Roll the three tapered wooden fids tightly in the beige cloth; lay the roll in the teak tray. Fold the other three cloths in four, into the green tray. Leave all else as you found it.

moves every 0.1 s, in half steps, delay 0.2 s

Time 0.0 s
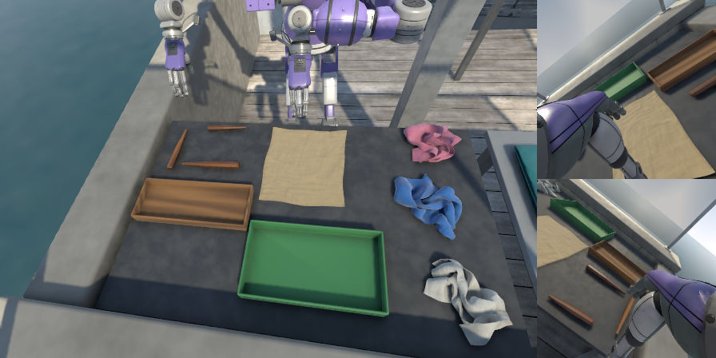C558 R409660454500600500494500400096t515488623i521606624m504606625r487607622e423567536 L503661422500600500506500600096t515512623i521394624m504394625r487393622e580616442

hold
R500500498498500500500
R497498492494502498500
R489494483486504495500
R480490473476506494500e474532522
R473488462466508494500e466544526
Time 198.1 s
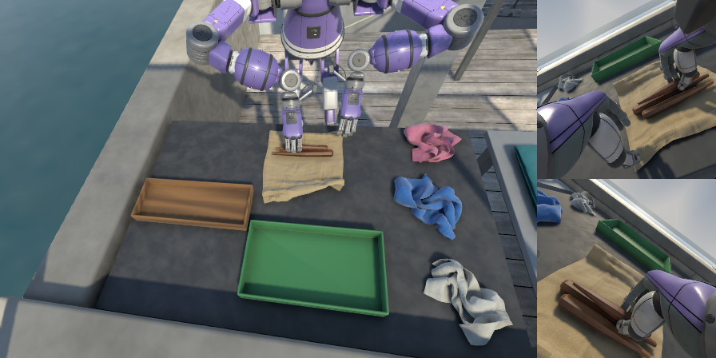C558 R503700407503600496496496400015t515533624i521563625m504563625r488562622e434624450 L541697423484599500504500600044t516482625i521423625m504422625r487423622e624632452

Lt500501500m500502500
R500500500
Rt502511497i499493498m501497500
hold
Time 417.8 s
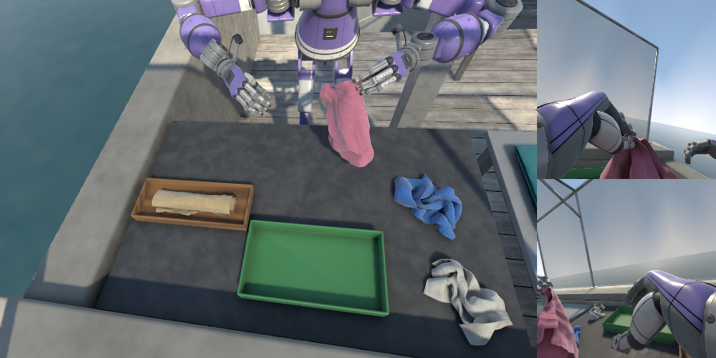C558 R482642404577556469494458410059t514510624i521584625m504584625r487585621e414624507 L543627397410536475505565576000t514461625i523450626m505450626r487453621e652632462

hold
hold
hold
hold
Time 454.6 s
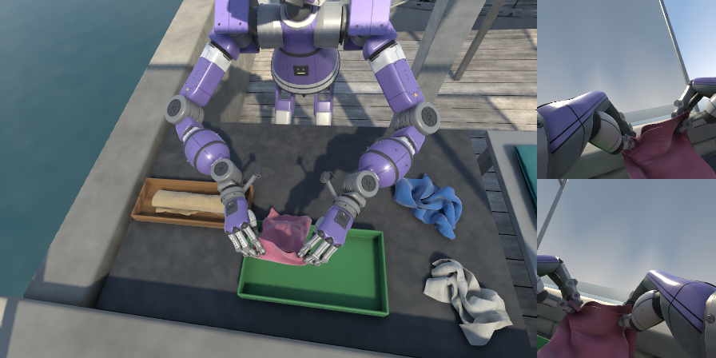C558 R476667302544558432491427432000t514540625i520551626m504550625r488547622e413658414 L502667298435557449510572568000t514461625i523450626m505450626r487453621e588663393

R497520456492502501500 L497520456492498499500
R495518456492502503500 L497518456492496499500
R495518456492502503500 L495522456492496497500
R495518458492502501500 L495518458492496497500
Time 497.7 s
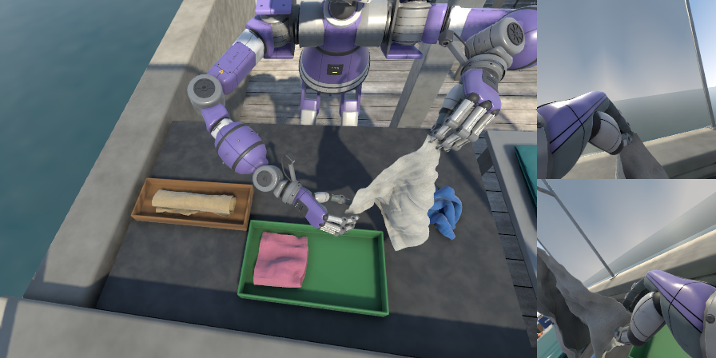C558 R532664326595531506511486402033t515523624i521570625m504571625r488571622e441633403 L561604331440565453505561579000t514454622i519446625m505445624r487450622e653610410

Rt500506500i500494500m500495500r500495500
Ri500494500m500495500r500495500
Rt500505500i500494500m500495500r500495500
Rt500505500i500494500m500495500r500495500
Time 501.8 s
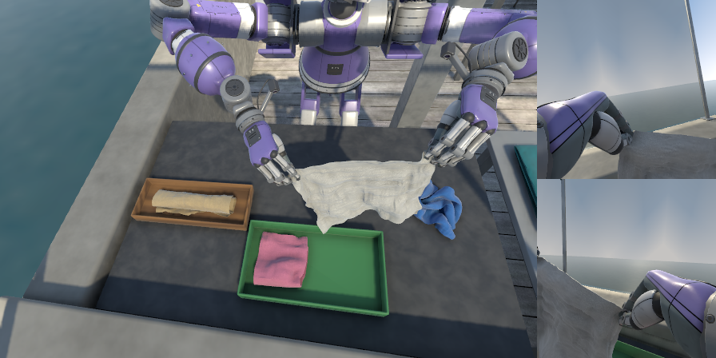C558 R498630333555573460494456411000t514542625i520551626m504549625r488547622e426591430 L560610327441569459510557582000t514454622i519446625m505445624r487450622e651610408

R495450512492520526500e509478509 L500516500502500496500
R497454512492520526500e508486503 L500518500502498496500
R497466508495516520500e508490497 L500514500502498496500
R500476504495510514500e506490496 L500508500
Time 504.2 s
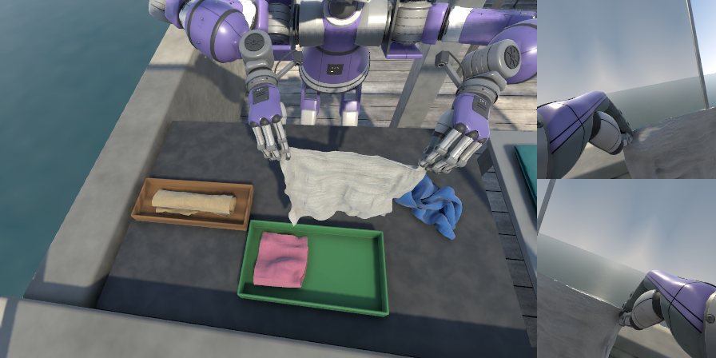C558 R494615336523580444488446417000t514542625i520551626m504549625r488547622e429582433 L560615327444573460511554583000t514454622i519446625m505445624r487450622e651611407

hold
B499499500
B498499500
B497499500
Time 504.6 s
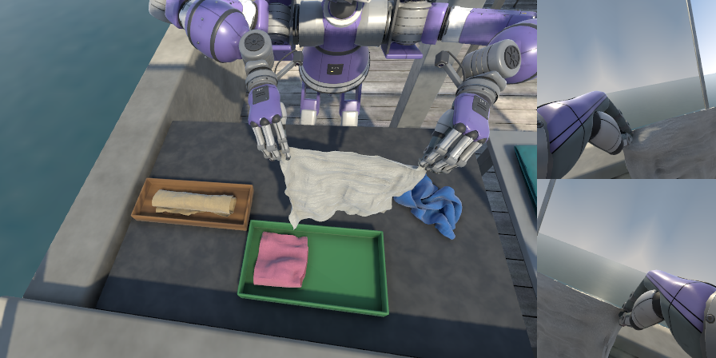C558 R494615336523580444488446417000t514542625i520551626m504549625r488547622e429582433 L560615327444573460511554583000t514454622i519446625m505445624r487450622e651611407

B497498500
B497498500
B497498500
B496497500
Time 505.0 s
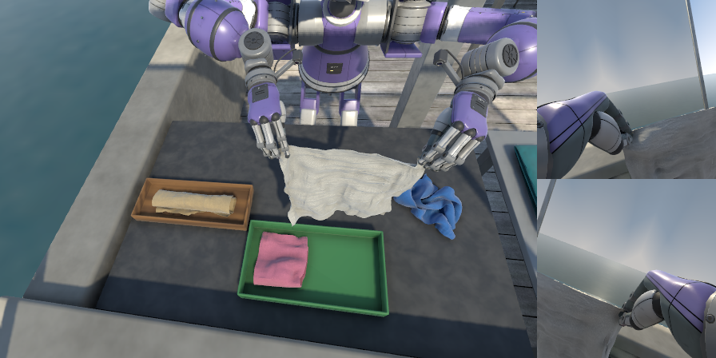C558 R494615338523580444488446417000t514542625i520551626m504549625r488547622e429582434 L560615328444572460511555583000t514454622i519446625m505445624r487450622e651611408

B495497500
B494497500
B494497500
B494496500
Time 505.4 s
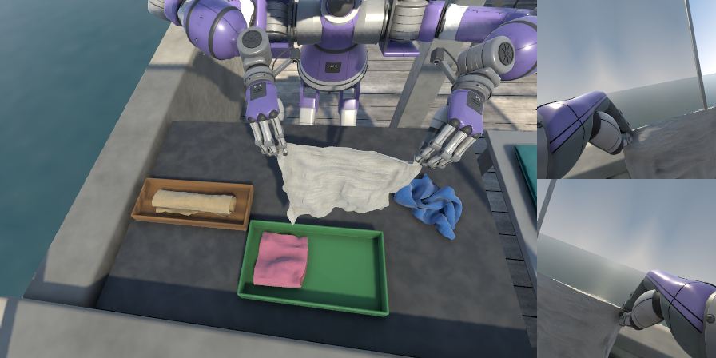C558 R493615339523580444488446417000t514542625i520551626m504549625r488547622e428582436 L559615330444573460511554583000t514454622i519446625m505445624r487450622e650611410

B494496500
B493495500
B493495500
B492495500
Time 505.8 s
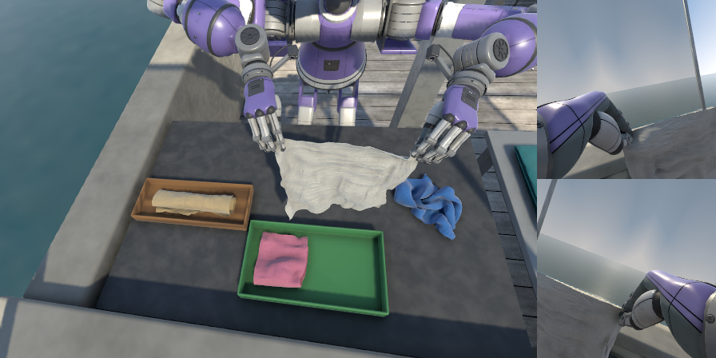C558 R491615342523580444488446417000t514542625i520551626m504549625r488547622e427582439 L557615333444573460511554583000t514454622i519446625m505445624r487450622e649611413

B492495500
B491495500
B491494500
B490494500
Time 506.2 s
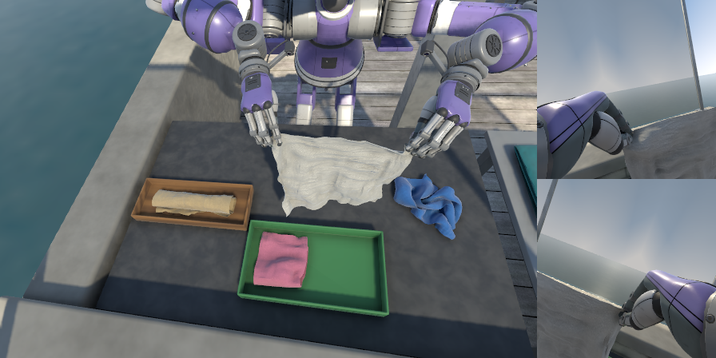C558 R490615346523580444488446417000t514542625i520551626m504549625r488547622e425582442 L556615337444573460511554583000t514454622i519446625m505445624r487450622e647611417

B490494500
B490494500
B489493500
B489493500
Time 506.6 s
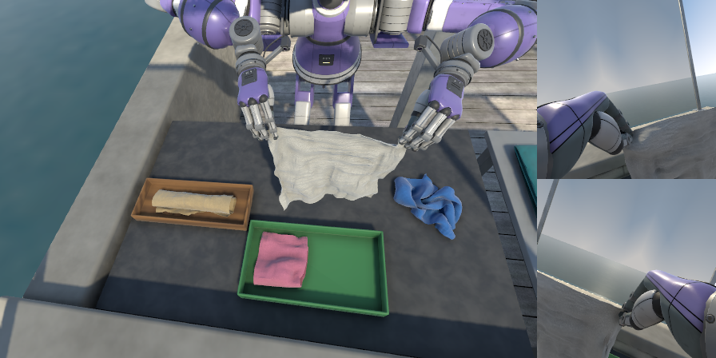C558 R488615351523580444488446417000t514542625i520551626m504549625r488547622e423582447 L554615341444573460511554583000t514454622i519446625m505445624r487450622e645611421

B489493500
B488493500
B488492500
B488492500
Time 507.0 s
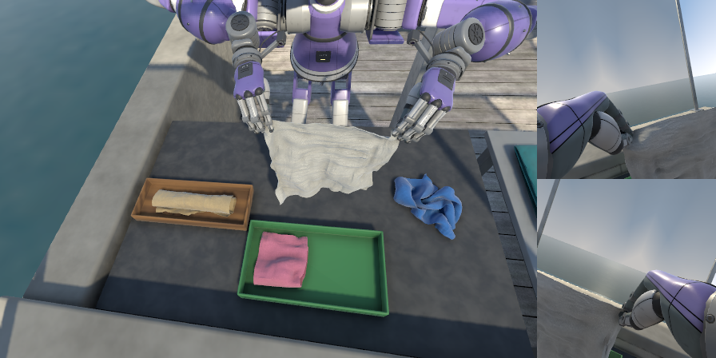C558 R486615356523580444488446417000t514542625i520551626m504549625r488547622e421582452 L551615346444573460511554583000t514454622i519446625m505445624r487450622e643611426

B487492500
B487492500
B487492500
B487491500
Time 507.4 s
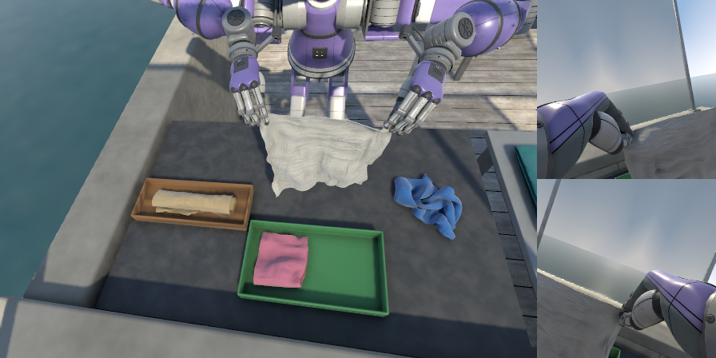C558 R483615361523580444488446417000t514542625i520551626m504549625r488547622e418582458 L549615352444573460511554583000t514454622i519446625m505445624r487450622e640611432

B487491500
B486491500
B486492500
B485491500
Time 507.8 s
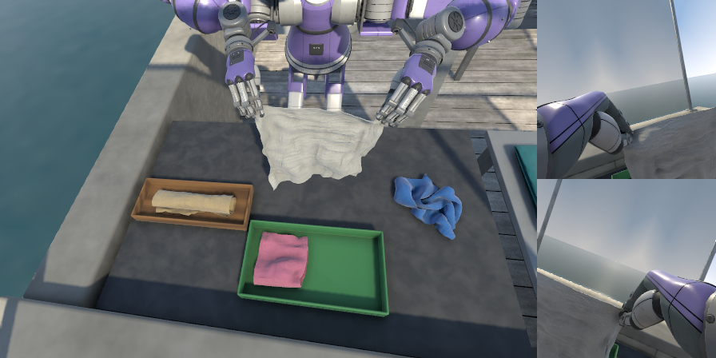C558 R480615367523580444488446417000t514542625i520551626m504549625r488547622e415582464 L546615358444573460511554583000t514454622i519446625m505445624r487450622e637611438

B485491500
B485491500
B485491500
B486491500
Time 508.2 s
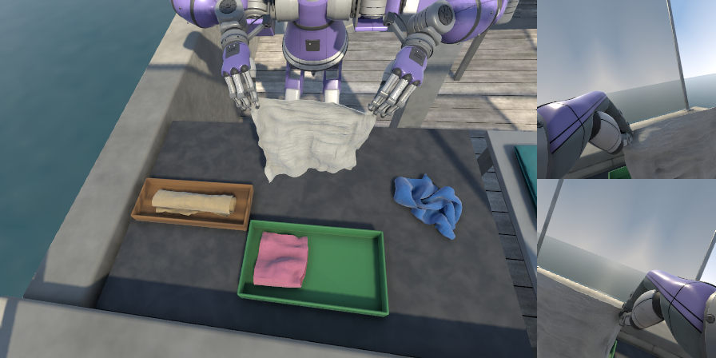C558 R478615374523580444488446417000t514542625i520551626m504549625r488547622e413582470 L544615364444572460511554583000t514454622i519446625m505445624r487450622e635611445

B485490500
B485490500
B485490500
B485491500
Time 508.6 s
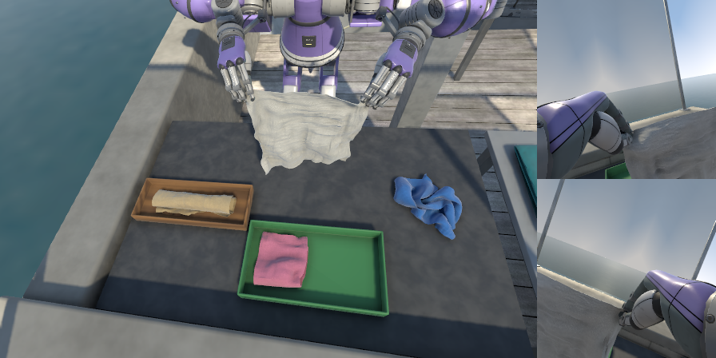C558 R475615380523580444488446417000t514542625i520551626m504549625r488547622e410582477 L541615371444573460511554583000t514454622i519446625m505445624r487450622e632611451

B484490500
B484490500
B485491500
B485491500
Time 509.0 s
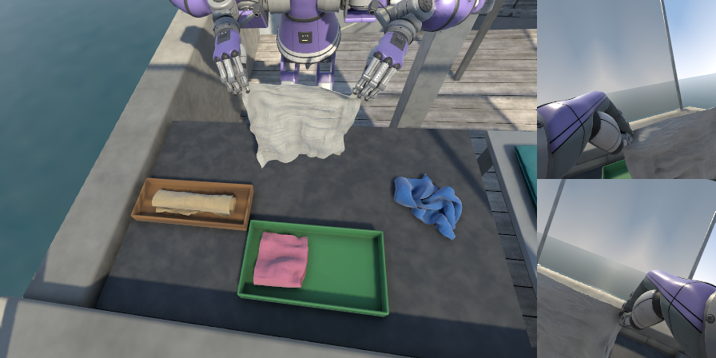C558 R471615388523580444488446417000t514542625i520551626m504549625r488547622e406582484 L537615379444573460511554583000t514454622i519446625m505445624r487450622e628611459

B485490500
B485490500
B485491500
B485491500
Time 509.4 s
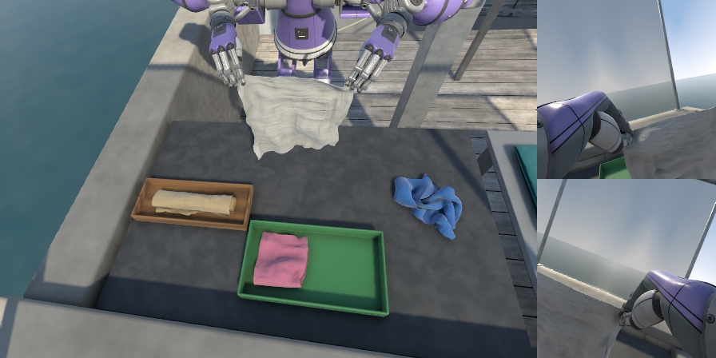C558 R468615395523580444488446417000t514542625i520551626m504549625r488547622e403582491 L534615386444572460511554583000t514454622i519446625m505445624r487450622e625611466

B485491500
B485490500
B486491500
B486491500
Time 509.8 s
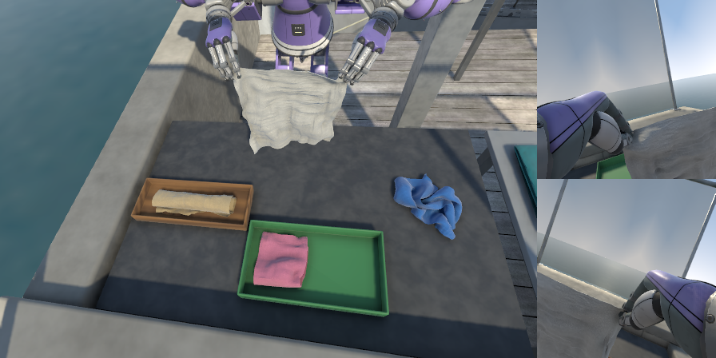C558 R465615401523580444488446417000t514542625i520551626m504549625r488547622e400582498 L531615392444572460511554583000t514454622i519446625m505445624r487450622e622611473

B486491499
B486491500
B485491500
B486491500
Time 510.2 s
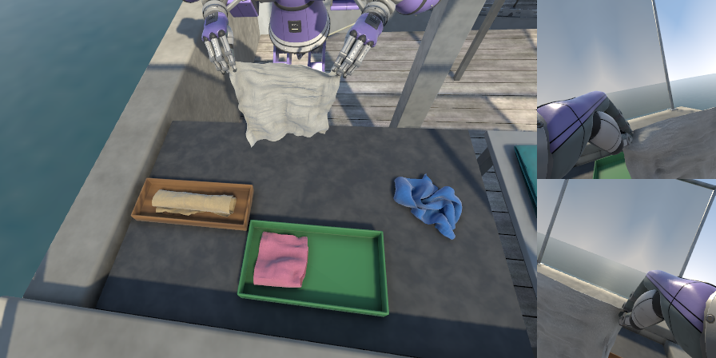C558 R462615408523580444488446417000t514542625i520551626m504549625r488547622e397582505 L528615399444572460511554583000t514454622i519446625m505445624r487450622e619611479

B486491500
L500500498 B487492500
B487492500
B487492500
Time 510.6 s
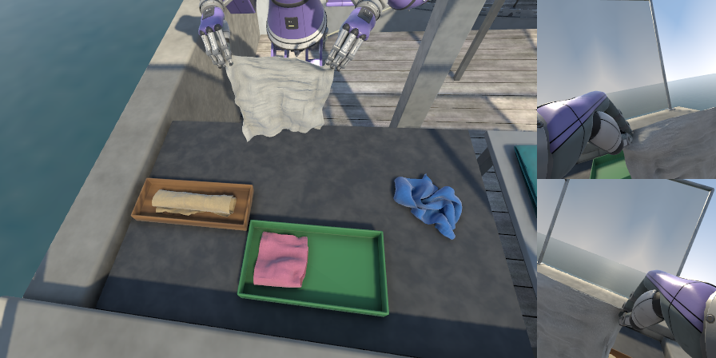C558 R459615415523580444488446417000t514542625i520551626m504549625r488547622e394582512 L525615406444573460511554583000t514454622i519446625m505445624r487450622e616611486

B487492500
B488492500
B488492500
B488493500
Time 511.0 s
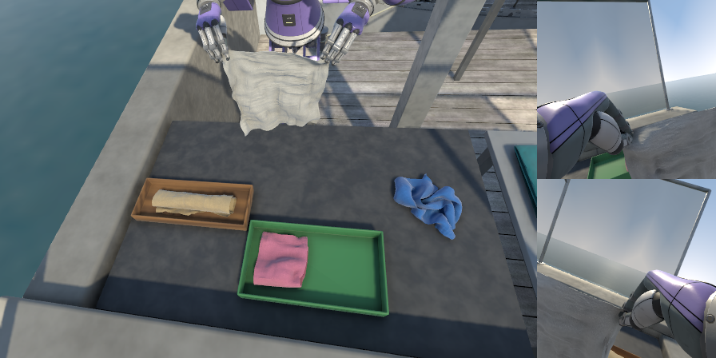C558 R456615421523580444488446417000t514542625i520551626m504549625r488547622e392582518 L522615412444572460511555583000t514454622i519446625m505445624r487450622e614611492

B489493500
B489493500
B490493500
B490494500
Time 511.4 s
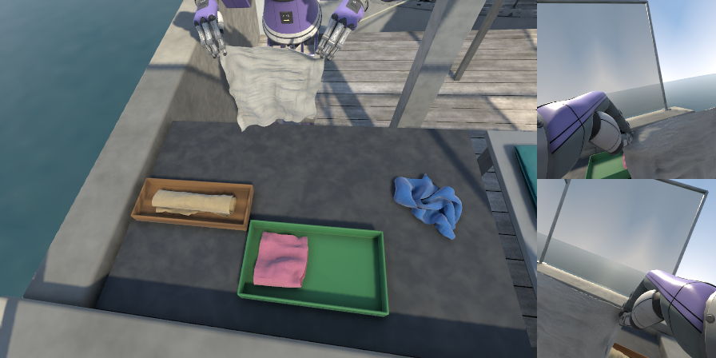C558 R454615427523580444488446417000t514542625i520551626m504549625r488547622e389582523 L520615417444572460511555583000t514454622i519446625m505445624r487450622e611611497

B490494500
B491494500
B491495500
B491495500
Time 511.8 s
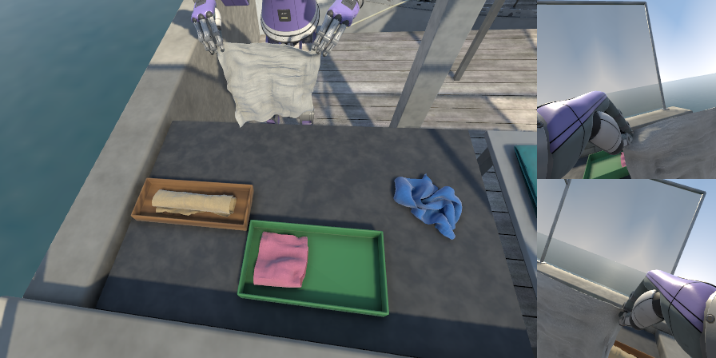C558 R452615431523580444488446417000t514542625i520551626m504549625r488547622e387582528 L518615422444572460511554583000t514454622i519446625m505445624r487450622e609611502

B492495500
B493495500
B493495500
B493496500
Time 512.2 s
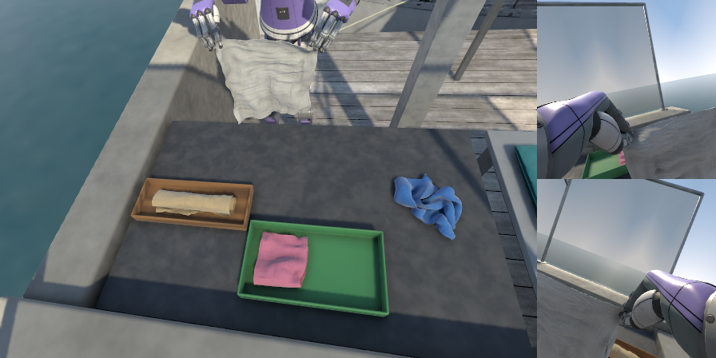C558 R450615435523580444488446417000t514542625i520551626m504549625r488547622e385582532 L516615426444572460511555583000t514454622i519446625m505445624r487450622e607611506

B494496500
B494496500
B495497500
B495497500
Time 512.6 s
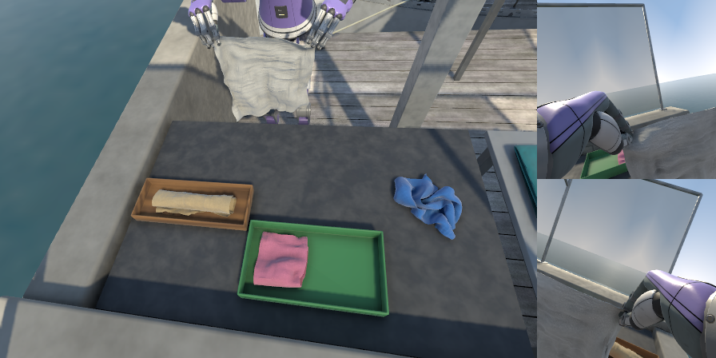C558 R449615438523580444488446417000t514542625i520551626m504549625r488547622e384582535 L515615429444572460511555583000t514454622i519446625m505445624r487450622e606611509

B496497500
B496497500
B496498500
B497498500
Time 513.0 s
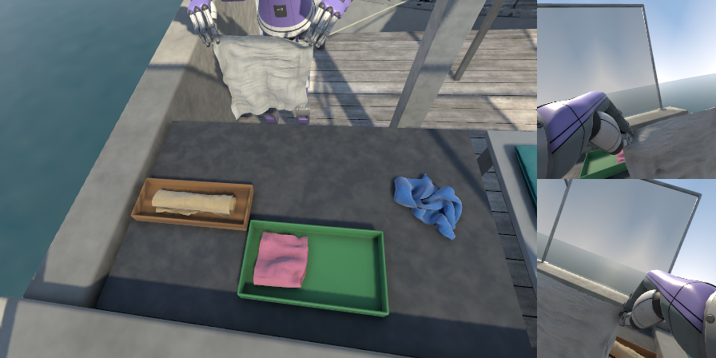C558 R448615441523580444488446417000t514542625i520551626m504549625r488547622e383582537 L513615431444572460511555583000t514454622i519446625m505445624r487450622e605611511

B498499500
B498499500
hold
hold
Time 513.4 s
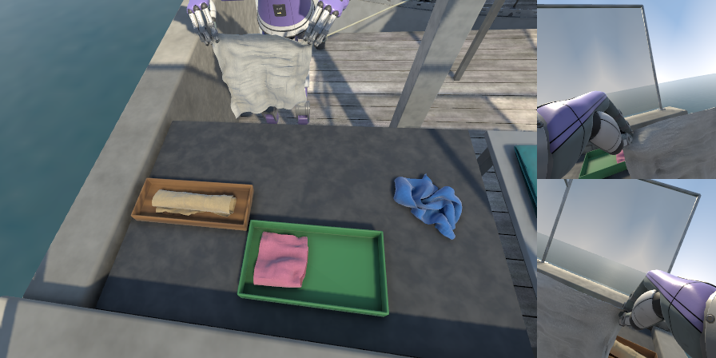C558 R447615442523580444488446417000t514542625i520551626m504549625r488547622e382582539 L513615432444573460511554583000t514454622i519446625m505445624r487450622e604611513

hold
hold
hold
hold
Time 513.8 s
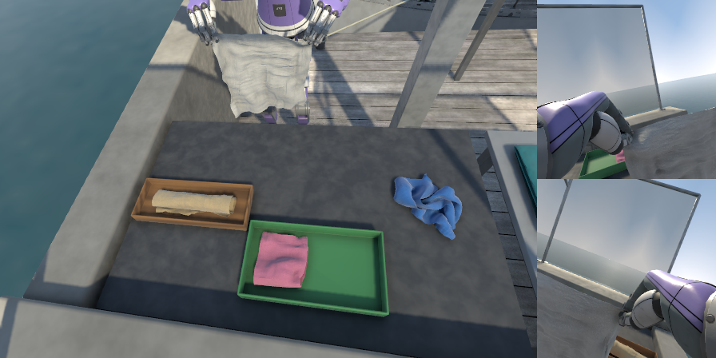C558 R447615442523580444488446417000t514542625i520551626m504549625r488547622e382582539 L513615433444573460511554583000t514454622i519446625m505445624r487450622e604611513

hold
hold
hold
hold
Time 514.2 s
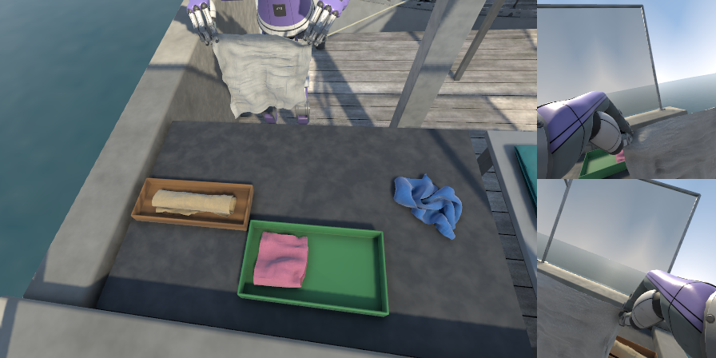C558 R447615442523580444488446417000t514542625i520551626m504549625r488547622e382582539 L513615433444573460511554583000t514454622i519446625m505445624r487450622e604611513

hold
R503508510504500498500e494510500 L501508510504500498500
R504520522508500499500e486522501 L504518522508500499500
R506530534512498497500e482532501 L506528534512500497500
R507534539514498497500e478538500 L507536541514498495500
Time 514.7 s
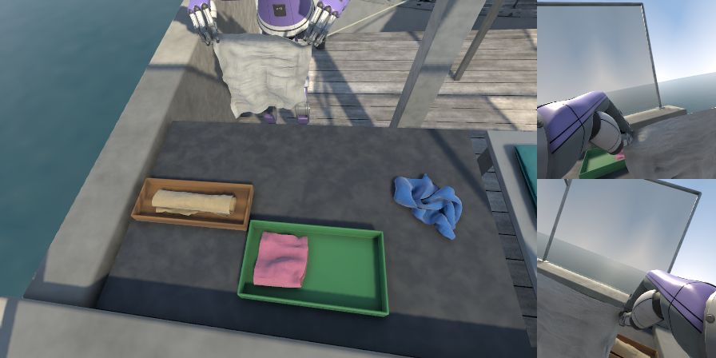C558 R448616443524581446488447416000t514542625i520551626m504549625r488547622e382583539 L513616434444574462512553584000t514454622i519446625m505445624r487450622e604611513

R507540539516500497500e480540497 L505540540516498495500
R505544538516500497500e482542497 L505544536516500495500
R505544536518500495500e482542497 L505544536519500493500
R504544534518498495500e486540497 L503544536519500493500
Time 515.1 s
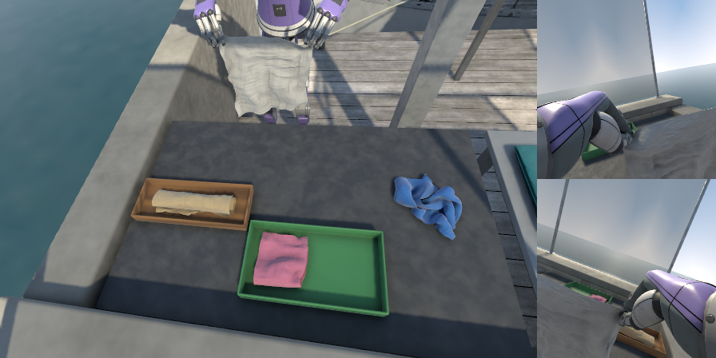C558 R449624452526585455487457411000t514542625i520552626m504549625r488547622e378590539 L514624443447579469512543589000t514454622i519446625m505445624r487450622e607612517

R502544534520498497500e490534497 L502544534521498493500
R502546534522500498500 L500548532521498493500
R502550524518500499500 L500548526517500493500
R501556518512500499500 L501554518512500495500
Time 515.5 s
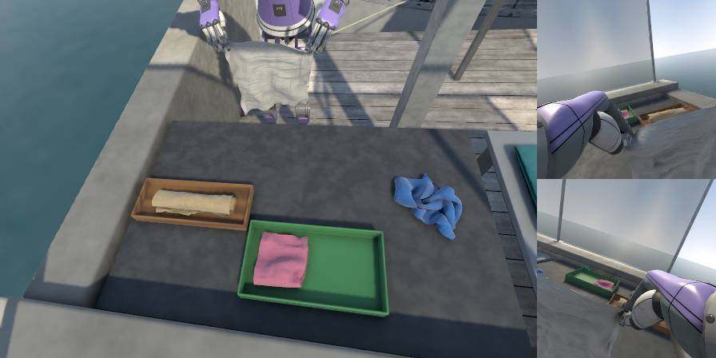C558 R450634460528590467487470406000t514542625i520552626m504549625r488547622e374599538 L515634450451585480513530595000t514453622i519446625m505445624r487450622e608613519

R499558508 L499558508506500496500
R500558502502500500500 L500558502502500496500
R500558498502500502500e501518488 L500558498
R498556496e503516488 L498558496498500498500
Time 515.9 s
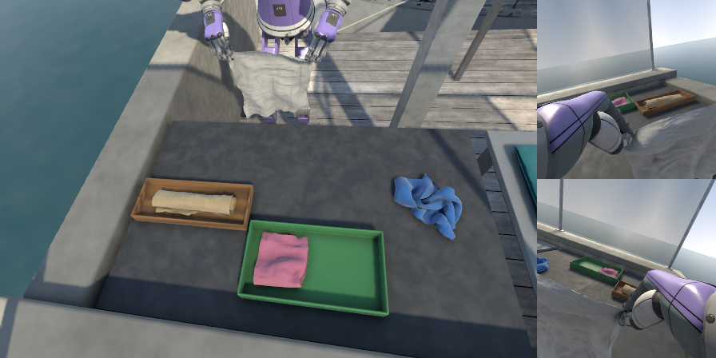C558 R450646463529592474486477404000t514542625i520552626m504549625r488547622e373603537 L515646454454588486514523596000t514453621i519446625m505445624r487450622e608616519

R497550484496500504500 L495550484494500500500
R494542470490502505500 L494542470490498499500
R493532457486502503500 L495532458486498499500
R494524449484500503500 L494522449482500501500
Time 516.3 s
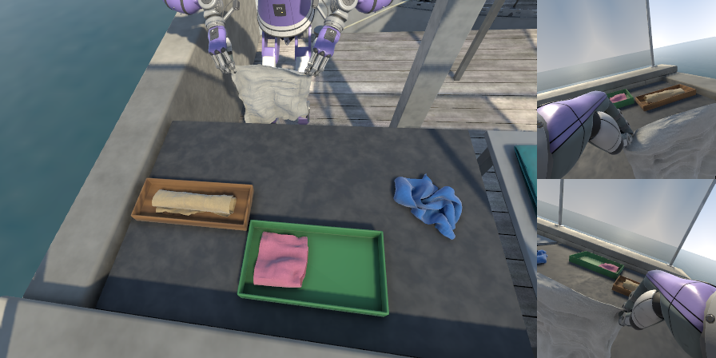C558 R450657461527592473487475404000t514542625i520552626m504549625r488547622e374608535 L515657451455588484514525596000t514453621i519446625m505445624r487450622e608619518

R494518447482500503500 L494518447482500501500
R494516445482500503500e512518477 L494518447482498501500e486510475
R494518447484500503500 L494518447484498501500
R494520447486502503500 L492520445486500499500
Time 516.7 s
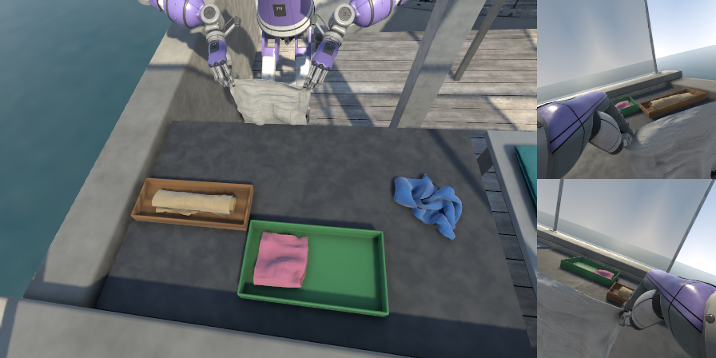C558 R448662450525589461487464408000t514542625i520552626m504549625r488547622e375613530 L513662440455585473513536592000t514453622i519446625m505445624r487450622e605622513

R494522447488502503500 L494522447488498499500
R492522447488500503500 L494520447488498499500
R492522447488500503500e516520477 L494522447488498499500
R494522447490502503500e518518475 L492522447488498499500
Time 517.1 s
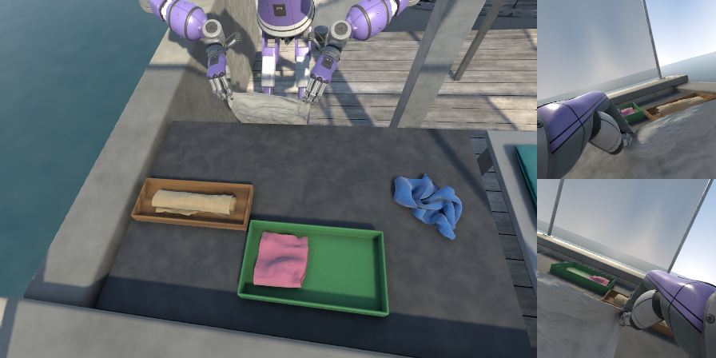C558 R446667438522585453488454412000t514542625i520551626m504549625r488547622e378618525 L512667429455582464513545588000t514454622i519446625m505445624r487450622e600626507

R494522447490502501500e518524477 L494524447488498499500
R494524449488500501500e518526479 L494522447488500501500
R492526449488500501500 L494526449488500501500
R492526447490500501500 L494526447488500501500
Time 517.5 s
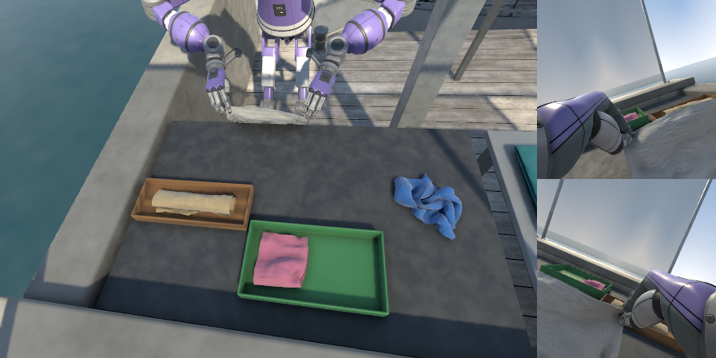C558 R445671426520582446488448416000t514542625i520551626m504549625r488547622e382622519 L510672417456579457512552584000t514454622i519446625m505445624r487450622e595631501

R494528447490500501500 L494528447490498501500e469534480
R493528451490500501500 L493528451492498501500e469532482
R495520464492500501500 L495520464492500501500e475528488
R496512476 L498514476
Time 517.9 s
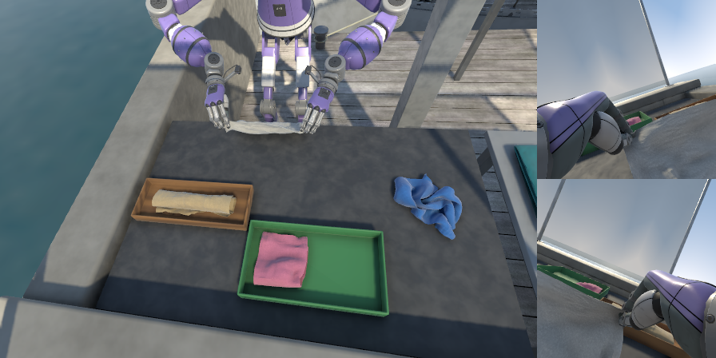C558 R443677415519578440489441420000t514542625i520551626m504549625r488547622e386629515 L508677405455575451512559580000t514454622i519446625m505445624r487450622e589638497

R499508490 L499506488
R500502498498500500500 L500502496
hold
R498500500 L500500502498500500500
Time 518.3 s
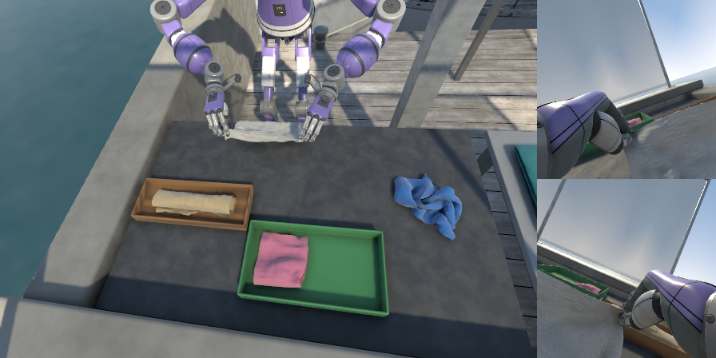C558 R443680410519576438489439421000t514542625i520551626m504549625r488547622e389633512 L508680401455573449511561578000t514454622i519446625m505445624r487450622e585642495

hold
R500500500
hold
hold
